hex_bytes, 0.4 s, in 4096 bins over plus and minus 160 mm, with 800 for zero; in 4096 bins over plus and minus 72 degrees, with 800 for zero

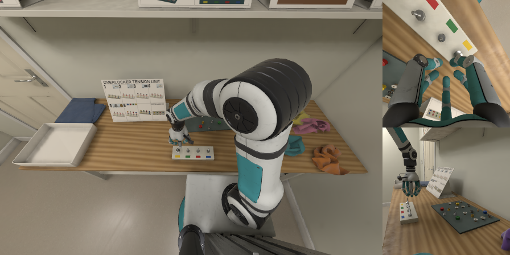R -68 684 369, 0 100 0, -99 0 17, 35, tips 0 -26 146, 24 -8 147, 15 20 146, -15 20 147, -24 -8 147. Camera 782, 0 82 57, 100 0 0

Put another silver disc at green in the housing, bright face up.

3AD6CB7F98038037D7C80800800800800800800800800800800800800800800800
